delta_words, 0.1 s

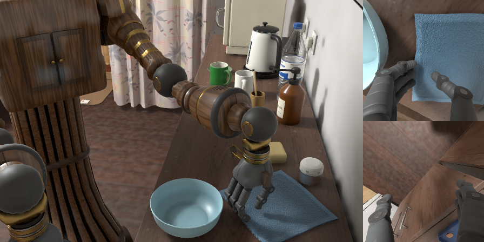R -256 593 435, 0 100 0, 82 0 57, 126, tips 0 -75 145, 23 74 147, 0 74 147, -23 74 147. L 166 614 669, 0 100 -1, 90 0 44, 30, tips 0 25 145, 23 -22 146, 0 -23 146, -23 -23 147. Camera 1446, 0 49 87, 100 0 0

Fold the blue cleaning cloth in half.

R right 0 L down 15 tipaway 0 open 1t500500499i500499500m500499500r500499500
